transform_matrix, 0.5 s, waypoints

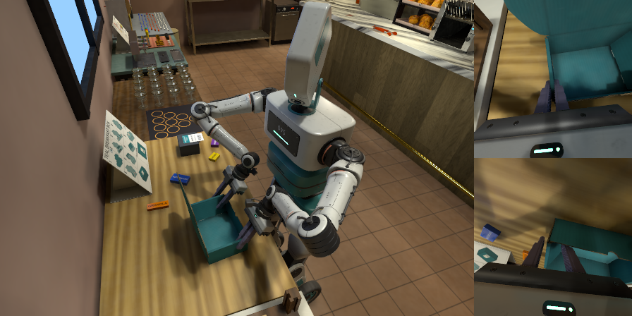R 382 -93 57, 55 -13 -82, 4 99 -13, 44. L 394 146 58, 56 -3 -83, -5 -100 0, 9. Base. Camera 681 703 1008, -34 -69 -64, -90 44 0
right matrix: -0.833 0.038 0.552 0.382 -0.038 0.991 -0.126 -0.093 -0.552 -0.126 -0.824 0.057; gripper: 0.044
left matrix: 0.826 -0.045 0.562 0.394 -0.037 -0.999 -0.027 0.146 0.562 0.002 -0.827 0.058; gripper: 0.009
base: 0.000 0.000 0.000

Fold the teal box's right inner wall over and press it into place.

right matrix: -0.834 0.043 0.551 0.382 -0.044 0.989 -0.143 -0.095 -0.551 -0.143 -0.822 0.056; gripper: 0.008
left matrix: 0.827 -0.042 0.560 0.394 -0.036 -0.999 -0.022 0.146 0.561 -0.002 -0.828 0.058; gripper: 0.008
